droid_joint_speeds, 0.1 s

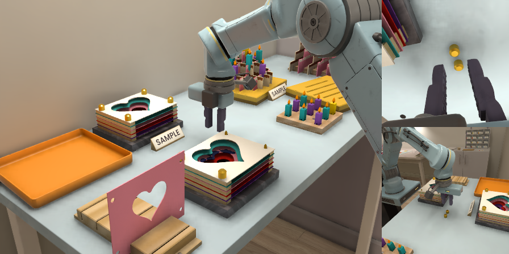R joints 24 43 4 71 -25 78 -131, 631 -230 862, 0 0 -100, 100 -2 0, 24. Torso joints 366. Base. Camera 114 467 1264, 59 -69 -42, -76 -65 -2

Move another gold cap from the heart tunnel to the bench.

[-0.21, -0.39, 0.02, 0.27, -0.04, 0.15, 0.17, 0.67, 0.000, 0.000, 0.000, 0.00]
